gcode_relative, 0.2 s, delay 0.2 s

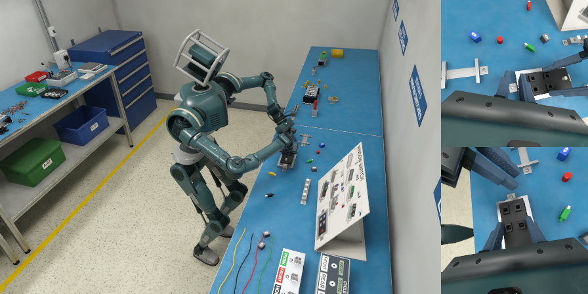R 459 122 50, -7 61 -79, 99 12 0, 47. L 462 214 68, 66 -16 -74, -23 -97 1, 19. Base. Camera 822 -1228 1101, -41 70 -59, 89 46 -6

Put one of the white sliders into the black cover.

T1 G91 G1 X-3.8 Y-36.7 Z19.0 A0.0 B0.0 C-6.4 S46.8
T2 G91 G1 X0.5 Y-2.0 Z0.1
